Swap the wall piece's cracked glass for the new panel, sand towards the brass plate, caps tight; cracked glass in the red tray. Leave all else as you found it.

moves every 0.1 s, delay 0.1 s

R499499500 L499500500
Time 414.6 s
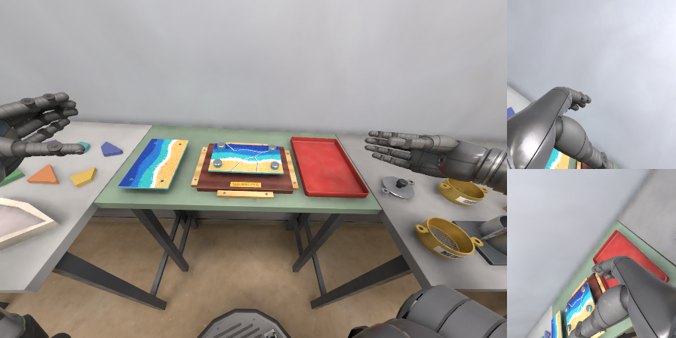C546 R570548319407509536536543583096t515488623i521606624m504606625r487607622l472604602e623597238 L426542309581503558555528422096t515512623i521394624m504394625r487393622l472396602e414621234 E478536

R499496499 L499497499e493496494
R499490498e499496504 L499490498e482487483
R499482497501500500500e498490506 L499481497501500500500e475475474
R499475498e499484508 L499474497e474466472
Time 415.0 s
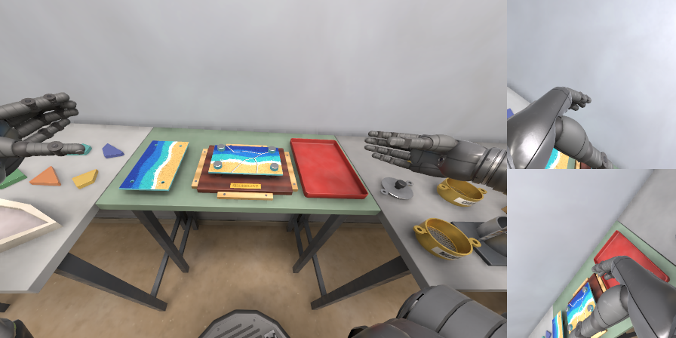C545 R570548320407509536536543583096t515488623i521606624m504606625r487607622l472604602e622599240 L426542310581503558555528422096t515512623i521394624m504394625r487393622l472396602e410621232 E478536

R500470498e501477509 L500470498e475460476
R500471500e502476508 L500472499e480462480
R499475500e501478505 L499476501e487466484
R499477501e500479503 L498479501e491469485
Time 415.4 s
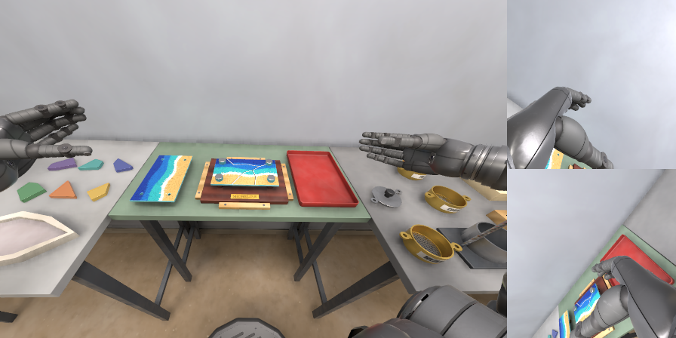C543 R568548326407509536536543583096t515488623i521606624m504606625r487607622l472604602e620602250 L424541315581502558555529422096t515512623i521394624m504394625r487393622l472396602e398618229 E478536

R498478500e499479502 L498478500e492469486
R499477501e500479502 L499478500e492468487
R499478501e499479503 L499478501e492468487
R499478501e499479503 L499479501e492468487
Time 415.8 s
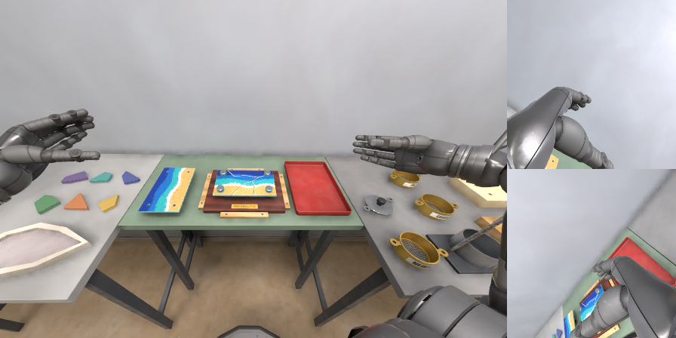C541 R566550331407508536536543583096t515488623i521606624m504606625r487607622l472604602e618604256 L422543320581502558555529422096t515512623i521394624m504394625r487393622l472396602e393616228 E478536

R498478501e498480504 L498479501e490467487
R498481501e497483504 L498483501e490468486
R498487501499500500500e494488501 L498489502499500500500e492471484
Re494495501 Le493481487
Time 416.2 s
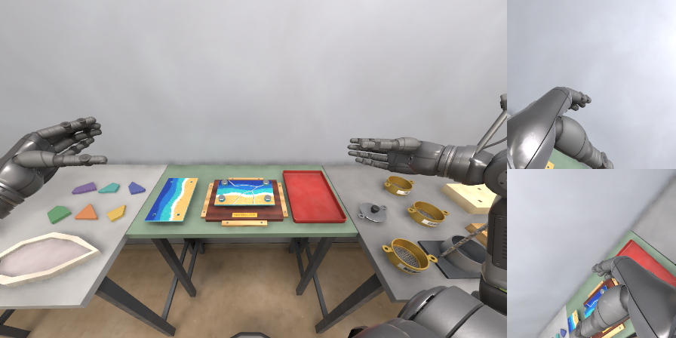C539 R564552335407509536536543583096t515488623i521606624m504606625r487607622l472604602e616606261 L420545324581502559556529422096t515512623i521394624m504394625r487393622l472396602e387613226 E478536

hold
R499501501
hold
hold
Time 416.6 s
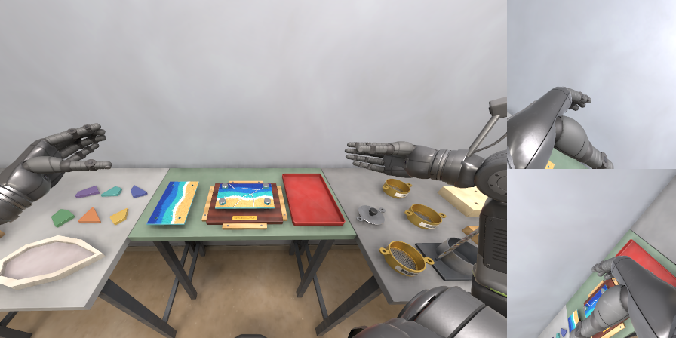C539 R564554336407509536536544583096t515488623i521606624m504606625r487607622l472604602e614608262 L419548325581503559556528422096t515512623i521394624m504394625r487393622l472396602e385610224 E478536

hold
B502500494
B508500481
B514501464
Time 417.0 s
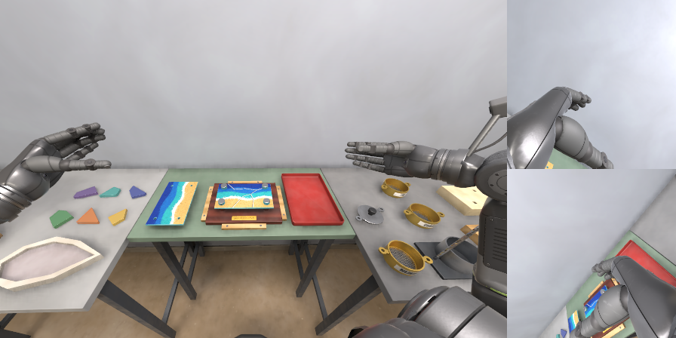C539 R563554336407509536536543583096t515488623i521606624m504606625r487607622l472604602e614607263 L419547325581503559556528422096t515512623i521394624m504394625r487393622l472396602e385610223 E478536

B520501448
B524500438
B527500433
B526500434
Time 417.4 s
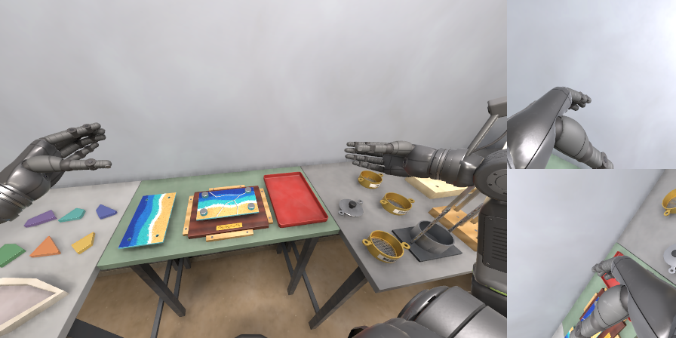C539 R563554336407509536536543583096t515488623i521606624m504606625r487607622l472604602e614607264 L419548325581503559556528422096t515512623i521394624m504394625r487393622l472396602e386610220 E478536

B523500440
B520500449
B514500464
B507500480
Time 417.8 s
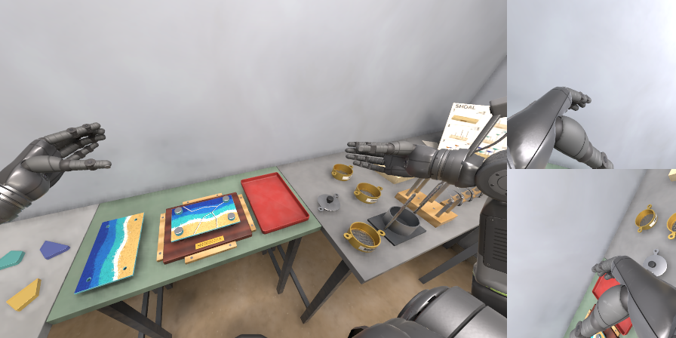C539 R564554336407509536536544583096t515488623i521606624m504606625r487607622l472604602e614607262 L420548325581503558555528422096t515512623i521394624m504394625r487393622l472396602e386610221 E478536

R500498498
hold
hold
hold
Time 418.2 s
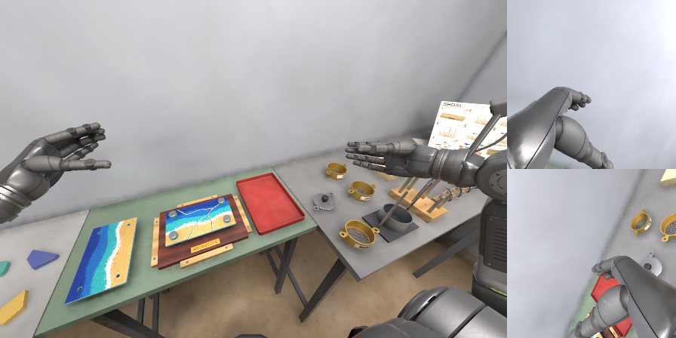C539 R564553336407509536536543583096t515488623i521606624m504606625r487607622l472604602e614607262 L419547325581503559556528422096t515512623i521394624m504394625r487393622l472396602e385610224 E478536

hold
E503501
E521510
E549523
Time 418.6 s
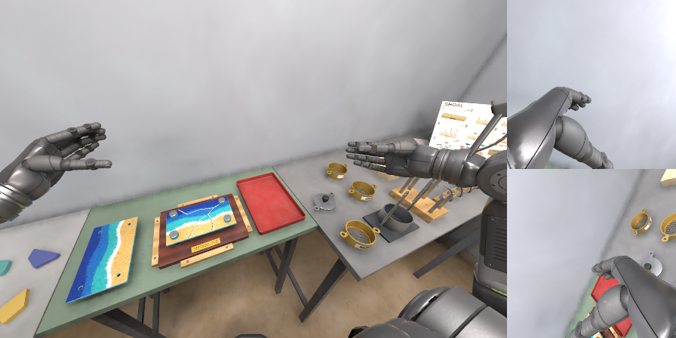C539 R564553335407509536536543582096t515488623i521606624m504606625r487607622l472604602e615607261 L420547326581503558555528421096t515512623i521394624m504394625r487393622l472396602e385610225 E478536

E574534
E581537
E565530
hold
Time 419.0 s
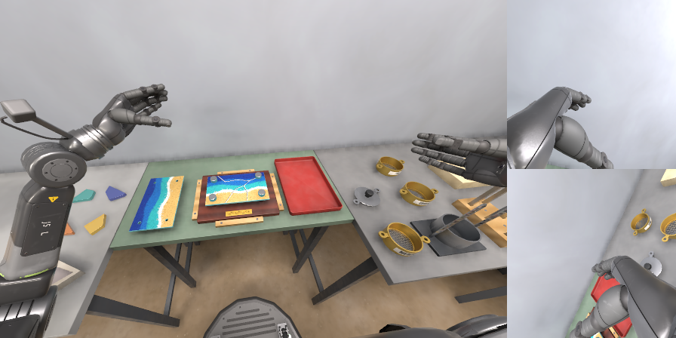C547 R593550313422509561558543569096t515488623i521606624m504606625r487607622l472604602e620604228 L452544345595503532530528409096t515512623i521394624m504394625r487393622l472396602e390607259 E495544

hold
hold
hold
hold
hold
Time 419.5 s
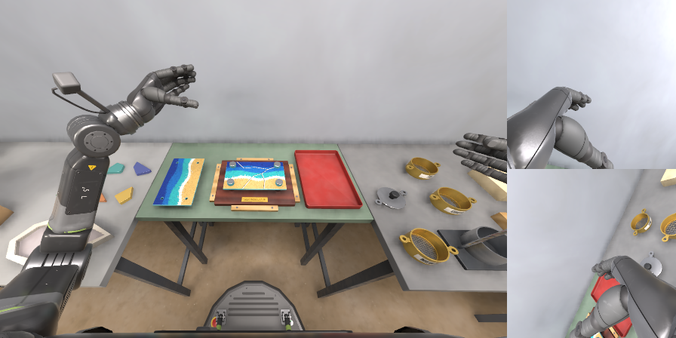C549 R601549305427509568564543563096t515488623i521606624m504606625r487607622l472604602e620603217 L463543350597503523522528407096t515512623i521394624m504394625r487393622l472396602e393606269 E500546

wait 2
Li501500500r500508501l500501501
Li502500500m501500500r500538496l502520507
Lm502500500r502563471l505552499
Li502500500r502555450l507563472
Lr502529451l505543452
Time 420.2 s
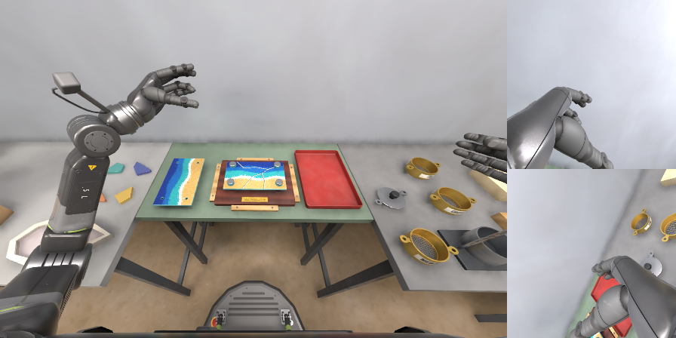C549 R601549305427509568564543563096t515488623i521606624m504606625r487607622l472604602e620603217 L464543350597503523522528407096t515512623i523395624m505394625r488445607l475432608e393606269 E500546

Lr501506472
Ll500500481
Lr501499497
Lr500500498l501500498
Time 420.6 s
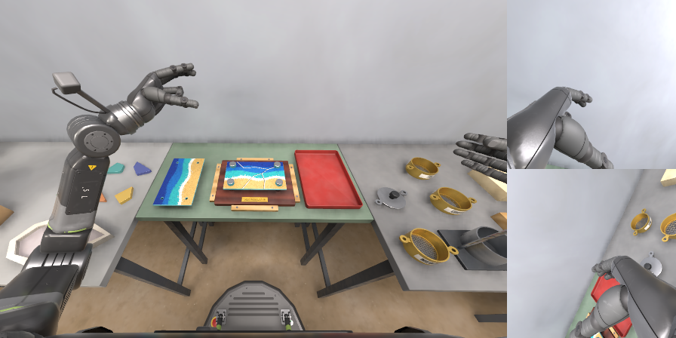C549 R601549305427509568564543563096t515488623i521606624m504606625r487607622l472604602e620603217 L463543350597503523522528407096t515512623i524395624m506394625r490460568l478461561e393606269 E500546

Ri501500500r500492501l500499501
Ri502500500m501500500r500462496l502480507 Lr500500499
Rm502500500r502437471l505448498
Ri502500500m502500500r502445450l507437472
Rr502472451l505457452
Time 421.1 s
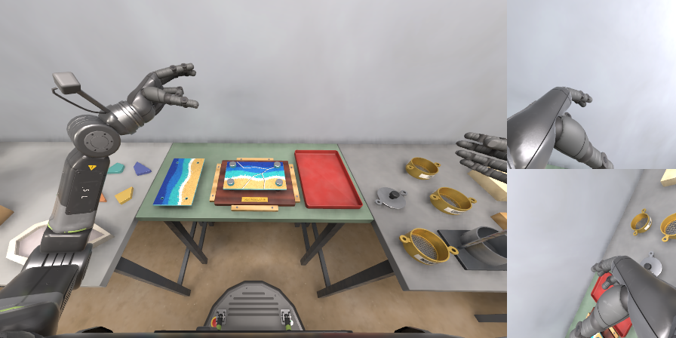C549 R601549305427509568564543563096t515488623i523605624m505606625r487568617l474582609e620603217 L463543350597503523522528407096t515512623i524395624m506394625r490460566l479461560e393606269 E500546

Rr501495472l503484462
Rl500501482
Rr500500497l500501495
R494503505500498498500t500505501i500492501m500494500r500500498l500501496 Lt500495501i500508501m500506500
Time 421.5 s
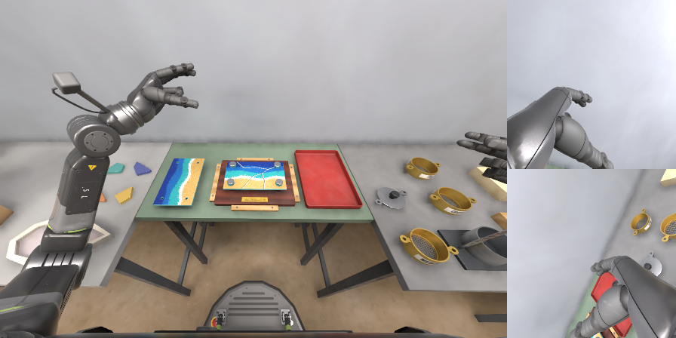C549 R601549305427509568564543563096t515488623i524605624m506606625r490540568l479538563e620603217 L463543350597503523522528407096t515512623i524395624m506394625r490460566l479461560e393606269 E500546

R484509512500495494500t500511501i500486501m500489500 Lt500489501i500514501m500511500
R472516521500491490500t500511501i500486501m500488500 Lt500489501i500514501m500512500
R462522528499487487500t500513500i500489500m500488500 Lt500487500i500511500m500512500
R456526533499485484500t500512500i500489500m500488500 Lt500488500i500511500m500512500
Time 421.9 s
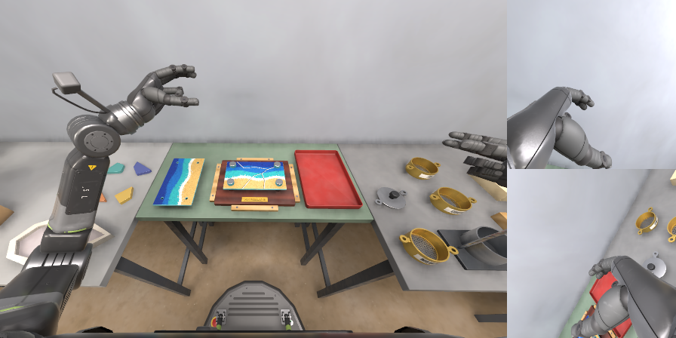C549 R595553309424514564563539567082t515497624i524592626m506597625r490540566l478539559e620602218 L463543350597503523522528407082t515503624i524408626m506404625r490460566l479461560e393606269 E500546

R453528535499484483500t500513500i500489500m500488500 Lt500487500i500511500m500512500
R452528535500484481500t500513500i500489500m500488500 Lt500487500i500511500m500512500
R451528535501484480500t500510500i500495500m500490500 Lt500490500i500505500m501510500
R457524530501486481500t500503500i500496500m500495500e526443525 Lt500497500i500504500m501505500
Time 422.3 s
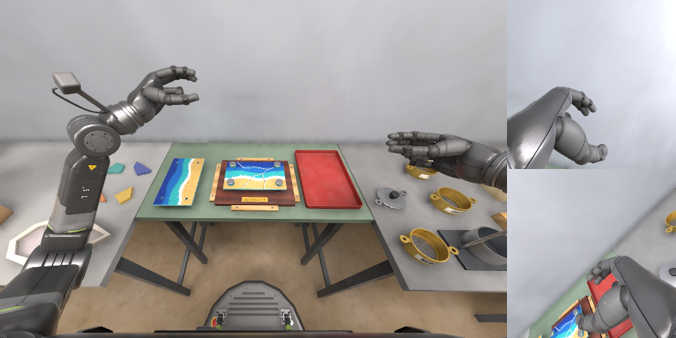C549 R577564321417533546555527579054t515512624i524579626m506582625r490540566l478539559e627593223 L464543350597503524522528407054t515488624i524421626m506418625r490460566l479461560e394606269 E500546

R471517521501491486500t500502500m500497500e519448519 Lt500498500m500503500
R482510513501495490500t500503499i500496499m500497499 Lt500497499i500504499m500502499l500500499
R485507510502496492500t501518497i499490498m500490498r500500497l501500498 Lt501482497i499510498m499509498r500499498l500500498
R489506509502497492500t500502500i500499500m500499500r500500499l501500500e509438508 Lt500498500i500501500m500501500r499500500l500500499
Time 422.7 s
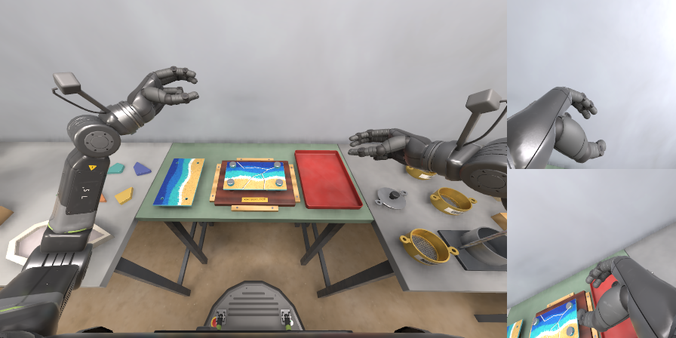C549 R565573330420549534547515587043t515517624i524575625m506576625r490540566l478539559e635573231 L464543350597503523522528407044t515483624i524425625m506424625r490460566l479461560e394606268 E500546

R492506509502498492500t500497501i500503501r500500501e504413507 Lt500503501i500497501r500500501l500500501
R489506509501497492500r500500502e495409515 Lr500500501l500500501
R483508510501495490500r500500501l500500501e487423526
R474512516502492485500m500501500e479438543 Lm500499500
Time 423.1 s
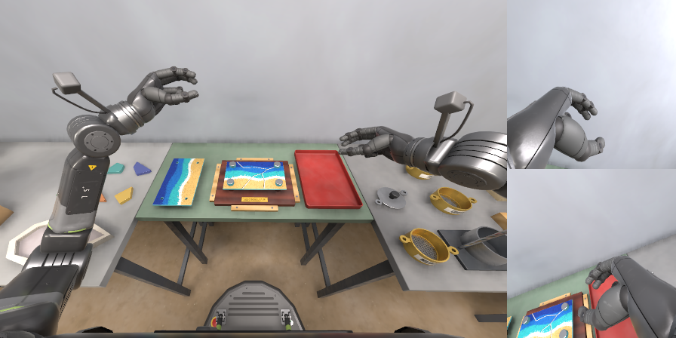C549 R561576333424557532544508589040t515520624i524575626m506574625r490540566l479539559e636543235 L463543350597503523522528407040t515480624i524425626m506426625r490460566l479461560e393606269 E500546

R467516521504490478500e472448556
R461520524506488473500e464459565
R458521526508488470500e456467568
R457521527509488468500e445471569
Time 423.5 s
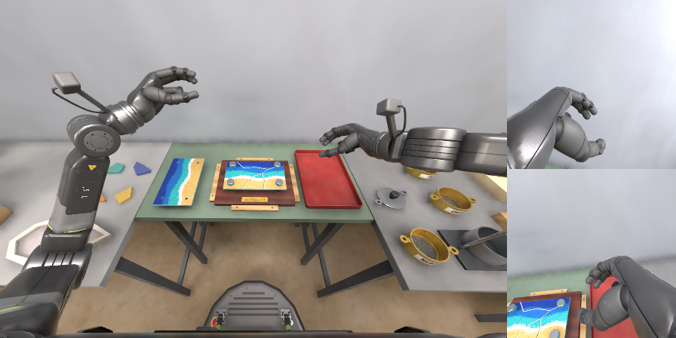C549 R550583340438574526532494594042t515518625i524575626m506575625r490540566l479539560e626522255 L464543350597503524522528407042t515482625i524425626m506425625r490460566l479461560e394606269 E500546

R456522527510487467500e441480566
R458522526510487467500e443494559
R461520523510489470500e455514551
R468517519508491474500e474534541
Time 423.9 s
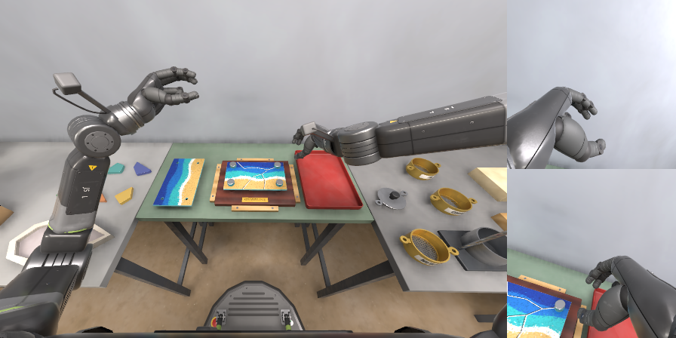C549 R534593351470592527507474596042t515518625i524575626m506575625r490540566l479539560e604514281 L464543350597503524522528407042t515482625i524425626m506425625r490460566l479461560e394606268 E500546

R476513515506493480500e491546531
R487509509504495487500e497541520
R495503504e499521509
Re501507502
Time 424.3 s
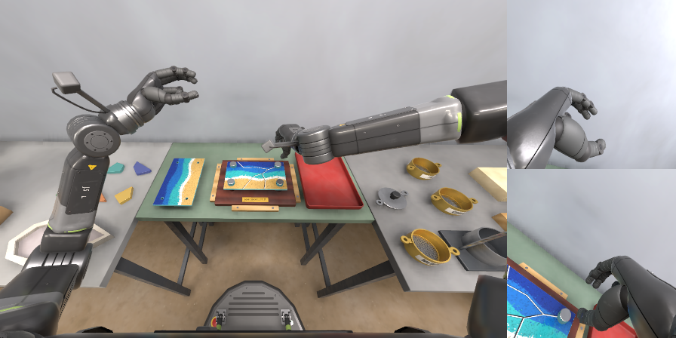C550 R524599357494594533488467594042t515518625i524575626m506575625r490540566l479539560e597528294 L464543349597503523522528407042t515482625i524425626m506425625r490460566l479461560e394606268 E500546

R501498499501500500500
hold
hold
hold
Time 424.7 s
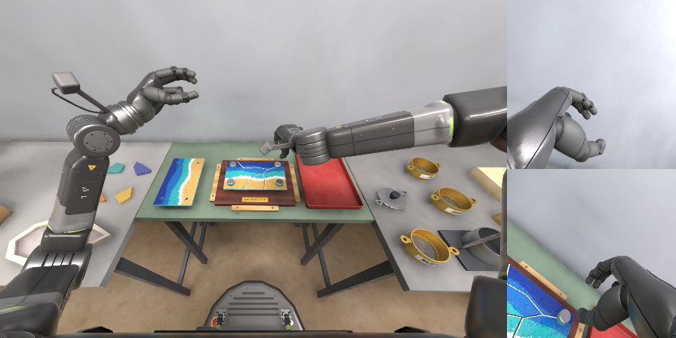C549 R524599358495594534487466593042t515518625i524575626m506575625r490540566l479539560e598529295 L464543349597503523522528407042t515482625i524425626m506425625r490460566l479461560e394606268 E500546

hold
L501498498
R501498498 L502498497
hold
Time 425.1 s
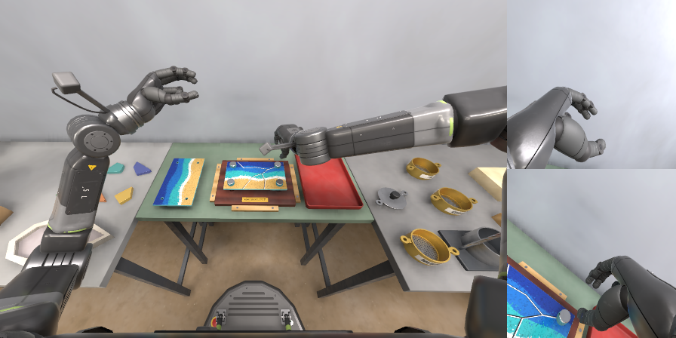C549 R524599358495594534487466593042t515518625i524575626m506575625r490540566l479539560e598529295 L464543349597503523522528407042t515482625i524425626m506425625r490460566l479461560e394606268 E500546

L501498498
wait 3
L501498498500501499500
L503497497499502498500
L507495494498504495500e499498501
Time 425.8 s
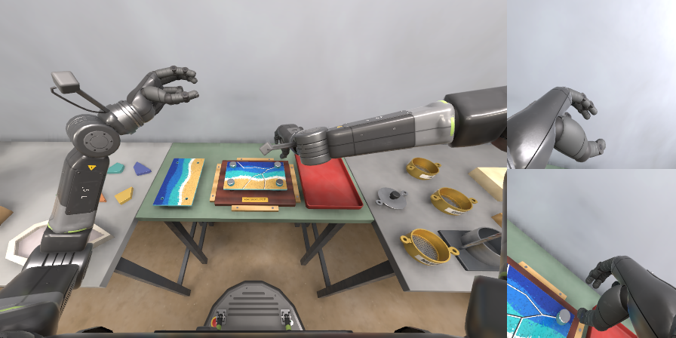C549 R524599358495594534487466593042t515518625i524575626m506575625r490540566l479539560e598529295 L464543349597502523522528406042t515482625i524425626m506425625r490460566l479461560e394606268 E500546

L510491492496507492500e498497502
L513488489494510489500e498495503
L514486487492512486500e498495504
L516484484490514483500e497494504
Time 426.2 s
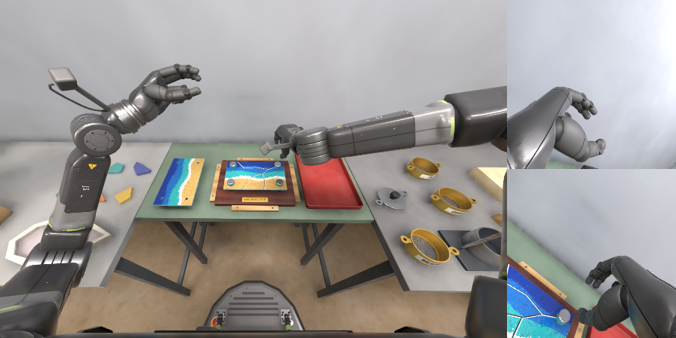C549 R524599358495594534487466593042t515518625i524575626m506575625r490540566l479539560e598529295 L467540346599494515516521404042t515482625i524425626m506425625r490460566l479461560e394605269 E500546

R501499498 L517481482487517480500e497493505
L516479482484519478500e497492506
L515478482481521476500e497491506
L513478483478523475500e496490506
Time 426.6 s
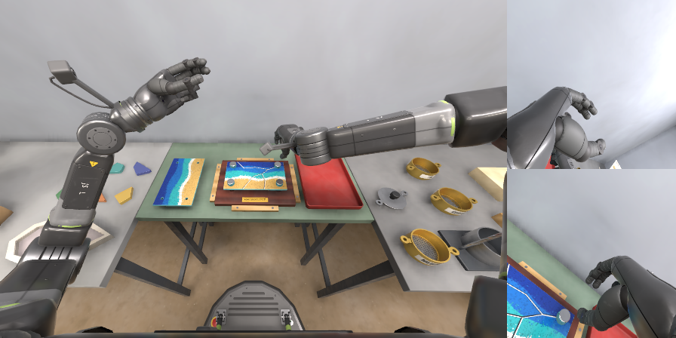C549 R524599358495594534487466593042t515518625i524575626m506575625r490540566l479539560e598529295 L473532339595469496497502400042t515482625i524425626m506425625r490460566l479461560e393602271 E500546

L511477485474524473500e496489507
L508479489471525472500e495488507
L506481493467526472500e496488507
L504484499463526472500e496487506
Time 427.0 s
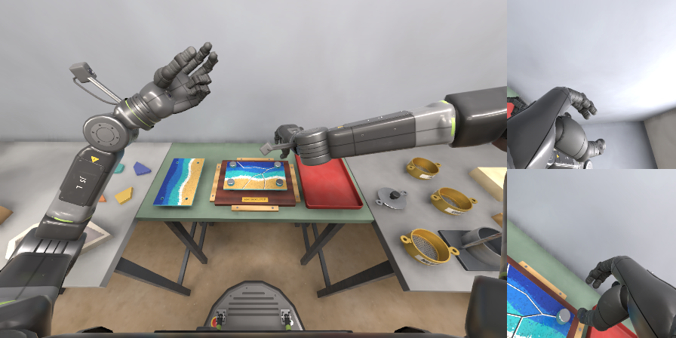C550 R524599358495594534487466593042t515518625i524575626m506575625r490540566l479539560e598529295 L477522334574434486462476411042t515482625i524425626m506425625r490460566l479461560e391598274 E500546

L503488504460526472500e496487506
L503494510457526472500e496486506
L503501516454525472500e495486506
L504508521452524473500
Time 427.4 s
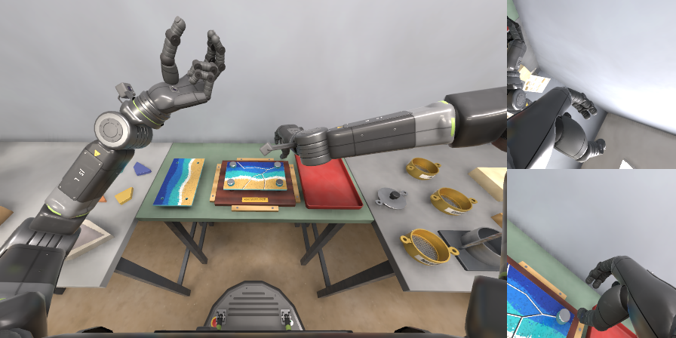C549 R524599358495594534487466593042t515518625i524575626m506575625r490540566l479539560e598529295 L477517336541409509423460450042t515482625i524425626m506425625r490460566l479461560e389593276 E500546

L505516523450522473500
L506524525447520474500
L507533524446518475500e493484503
L507540522446515476500
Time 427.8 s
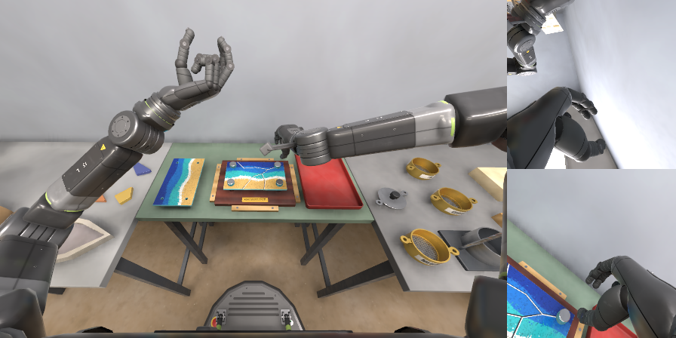C549 R524599358495594534487466593042t515518625i524575626m506575625r490540566l479539560e598529295 L478523348519422560403477501042t515482625i524425626m506425625r490460566l479461560e387587278 E500546

L508547518446512477500
L508551513446509479500
L507555507445507480500
L506555501447504481500e494484501
